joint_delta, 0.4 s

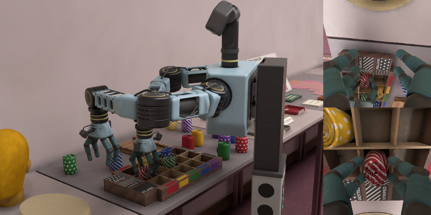R joints 89 -19 -104 76 -88 76 116, 328 176 890, 0 0 -100, -93 36 0, 43, tips 19 -32 131, 19 27 132, -19 28 132, -19 -30 132. L joints 110 74 -110 113 -84 87 22, 427 325 985, -1 -3 -100, 96 -28 0, 66, tips 19 41 131, 19 -41 131, -19 -41 131, -19 41 131. Torso joints 706. Base. Camera -239 1597 1536, 32 -91 -25, -94 -33 -2

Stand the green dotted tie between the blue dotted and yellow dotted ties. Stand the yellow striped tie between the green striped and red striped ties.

R527514527522516523504523t500490500i500514499m500514500r500489500 L461352492353560413679499t500500500i500500500m500500499r500500500 B500500500
